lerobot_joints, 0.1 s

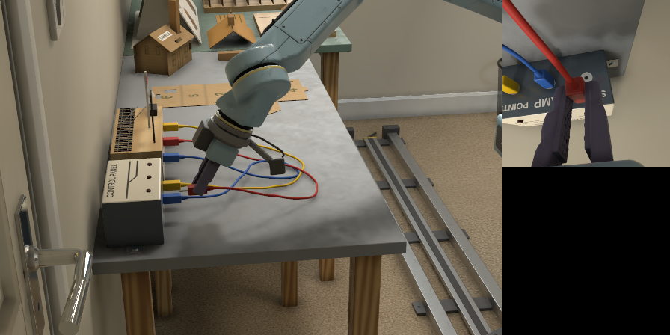R joints -6 60 24 67 -60 40 37, 773 209 86, 49 3 -87, -6 100 0, 13. Torso joints 494. Camera 788 1382 651, -7 -91 -42, -100 9 -2
{"j1.pos": -6.3, "j2.pos": 60.2, "j3.pos": 24.4, "j4.pos": 67.1, "j5.pos": -60.3, "j6.pos": 39.9, "j7.pos": 37.2, "grip.pos": 17, "t1.pos": 494.1}

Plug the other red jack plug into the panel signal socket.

{"j1.pos": -7.2, "j2.pos": 60.9, "j3.pos": 23.4, "j4.pos": 64.6, "j5.pos": -60.0, "j6.pos": 42.1, "j7.pos": 38.2, "grip.pos": 0, "t1.pos": 494.1}
